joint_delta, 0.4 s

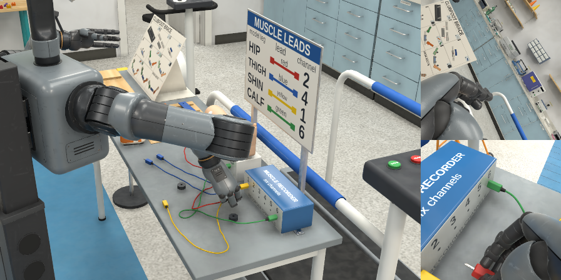R joints 52 80 -74 122 -127 82 -3, 440 -266 44, 44 22 -87, -23 -91 -35, 7, tips 17 35 123, 25 59 125, 6 58 124, -14 43 56. L joints -14 24 47 132 -98 63 -111, 441 331 390, 60 -80 -2, -78 -59 21, 96, tips 17 13 122, 29 -106 123, 6 -107 125, -18 -107 121. Torso joints 657. Base. Camera -548 -1249 941, 60 66 -46, 74 -67 0

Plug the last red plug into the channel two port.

R516492520405615487390493t504529487i499484493m500487493r500500501 B500500500
